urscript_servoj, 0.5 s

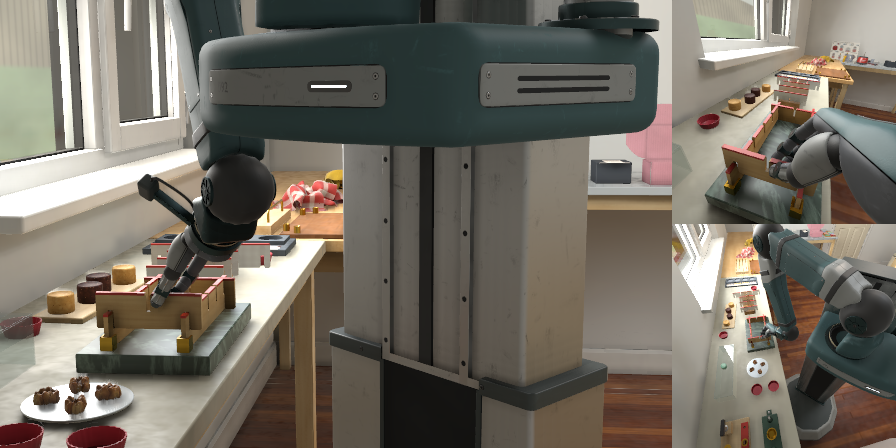R joints 102 69 135 -77 49, 8 -398 94, 36 -49 -80, -76 -65 6, 1, tips 14 40 124, 21 55 125, 4 56 125. Torso joints 837. Base. Camera 553 573 356, -64 -75 -16, -76 65 -1
servoj([1.7881, 1.2123, 2.3515, -1.3465, 0.8519])
rq_move(253)
set_thumb([0.014, 0.040, 0.124])
set_index([0.021, 0.055, 0.125])
set_middle([0.004, 0.056, 0.125])
set_torso([0.837])
set_base([0.000, 0.000, 0.0000])

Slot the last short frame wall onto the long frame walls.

servoj([1.7876, 1.2512, 2.3205, -1.3546, 0.8522])
rq_move(255)
set_thumb([0.015, 0.056, 0.118])
set_index([0.020, 0.045, 0.121])
set_middle([0.004, 0.050, 0.123])
set_base([0.000, 0.000, -0.0002])
